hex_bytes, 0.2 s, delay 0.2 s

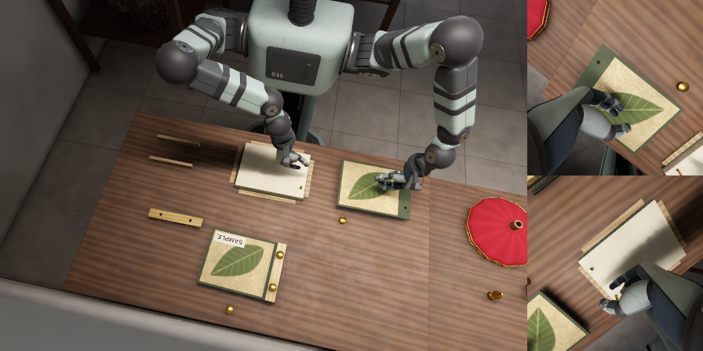R 133 938 449, 79 59 -16, -58 81 11, 12, tips 13 22 104, 13 56 105, 6 37 62, -8 33 56. L 364 940 402, -79 58 17, -57 -81 12, 22, tips 13 -22 105, 20 -57 106, 5 -57 105, -8 -34 55. Base. Camera 1020, 2 91 40, 100 -2 0

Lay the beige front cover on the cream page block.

7FD70F9B5800800800DAB8008008008008008008008008008008008007F86B0683810800802BA3800800800800800800800800800800800800800800800
